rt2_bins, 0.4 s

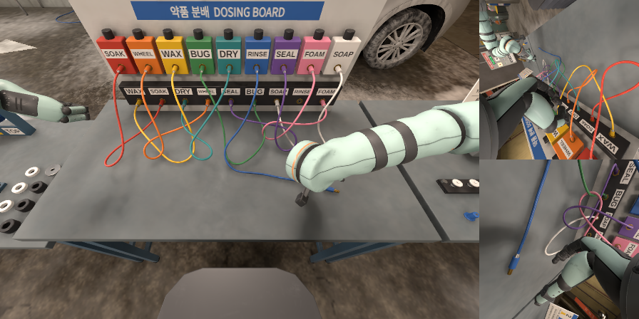R 421 -234 930, 5 -80 -60, 93 26 -27, 62, tips 13 -12 103, 18 52 105, 3 73 105. L 472 349 1076, 80 1 -59, 18 95 27, 0, tips 14 -31 91, 15 -47 91, 5 -37 62. Base. Head 0 45. Camera 156 1 1327, 58 0 -81, 0 -100 0

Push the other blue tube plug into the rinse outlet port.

0 126 133 120 128 128 115 114 128 137 126 124 146 122 130 98 94 128 128 128 128 128 128 255 128 128 128 128 128 128 128 128 128 128 128 128 128 128
